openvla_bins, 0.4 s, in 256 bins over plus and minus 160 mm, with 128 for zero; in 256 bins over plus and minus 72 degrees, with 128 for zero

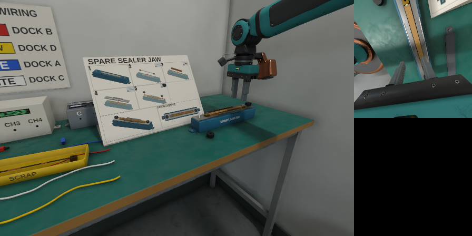R 245 -85 650, 1 93 37, -42 -33 85, 42. Camera 278, -1 -93 -37

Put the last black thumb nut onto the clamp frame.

96 152 105 127 52 98 97
